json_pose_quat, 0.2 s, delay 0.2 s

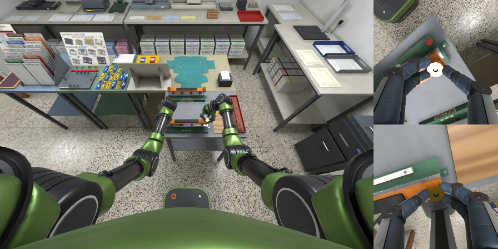R 628 -146 124, 0 -1 -100, -20 -98 1, 17, tips 0 -18 145, 12 15 146, -12 15 147. L 625 157 123, -2 -1 -100, 66 75 -2, 17, tips 0 19 144, 12 -16 146, -12 -15 146. Base. Camera 103 2 961, 50 0 -87, 1 -100 0
{"right": {"position": [0.628, -0.146, 0.124], "rotation": [0.005, 0.995, -0.101, 0.000], "gripper": 0.017, "thumb": [0.000, -0.018, 0.145], "index": [0.012, 0.015, 0.146], "middle": [-0.012, 0.015, 0.147]}, "left": {"position": [0.625, 0.157, 0.123], "rotation": [0.008, -0.354, -0.935, 0.009], "gripper": 0.017, "thumb": [0.000, 0.019, 0.144], "index": [0.012, -0.016, 0.146], "middle": [-0.012, -0.015, 0.146]}, "base": [0.000, 0.000, 0.000]}

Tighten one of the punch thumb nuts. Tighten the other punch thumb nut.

{"right": {"position": [0.628, -0.147, 0.124], "rotation": [-0.002, 0.903, -0.430, 0.004], "gripper": 0.002, "thumb": [0.000, -0.001, 0.138], "index": [0.012, 0.006, 0.143], "middle": [-0.012, 0.003, 0.142]}, "left": {"position": [0.625, 0.158, 0.125], "rotation": [-0.001, -0.661, -0.750, 0.000], "gripper": 0.002, "thumb": [0.000, 0.005, 0.139], "index": [0.012, -0.005, 0.142], "middle": [-0.012, -0.005, 0.142]}}
